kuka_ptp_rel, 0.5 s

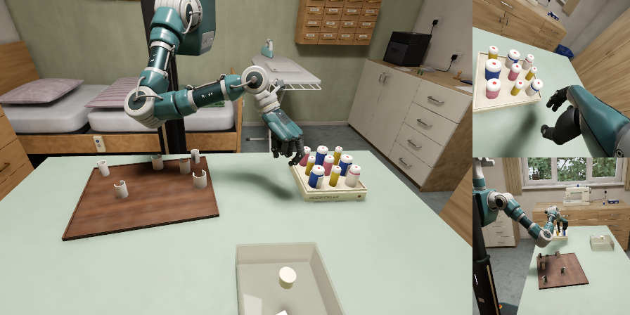R joints -2 47 9 112 28 -78 34, 478 -409 129, 1 -1 -100, 91 -42 1, 36, tips 15 22 124, 24 73 125, 6 73 125, -10 40 66, -21 39 59. Torso joints 763. Base. Camera 473 -997 487, -19 82 -54, 97 24 3

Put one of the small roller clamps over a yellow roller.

PTP_REL {A1 -28.18, A2 -5.87, A3 24.10, A4 14.13, A5 6.51, A6 4.70, A7 -7.09}
GRIP(36.9)
